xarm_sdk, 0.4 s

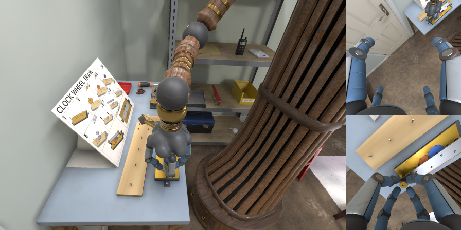R 583 112 76, 0 0 -100, -98 19 0, 30, tips 0 -25 179, 24 0 179, 0 25 179, -24 0 179. L 427 566 582, 49 -16 -86, -27 -96 2, 195, tips 0 110 179, 110 0 179, 0 -110 179, -110 0 179. Camera 720 447 575, -31 -73 -61, -94 35 6
right.set_servo_cartesian([582.6, 111.6, 76.1, -179.7, -0.1, -101.1])
right.set_gripper_position(133)
right.move_thumb(0.0, -24.9, 179.0)
right.move_index(24.4, -0.1, 178.6)
right.move_middle(0.4, 25.2, 179.2)
right.move_ring(-24.3, 0.1, 179.0)
left.set_servo_cartesian([426.5, 566.1, 581.9, 178.7, -31.0, -15.2])
left.set_gripper_position(850)
left.move_thumb(0.0, 109.8, 178.8)
left.move_index(109.9, 0.0, 178.8)
left.move_middle(0.0, -109.9, 178.8)
left.move_ring(-109.9, 0.0, 178.8)

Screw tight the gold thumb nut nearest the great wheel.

right.set_servo_cartesian([582.5, 111.2, 75.1, -180.1, 0.0, -56.8])
right.set_gripper_position(130)
right.move_thumb(0.0, -24.9, 179.1)
right.move_index(24.4, 0.0, 178.2)
right.move_middle(0.4, 25.1, 179.2)
right.move_ring(-24.6, -0.3, 178.6)
left.set_servo_cartesian([426.7, 566.0, 581.8, 178.8, -31.0, -15.3])
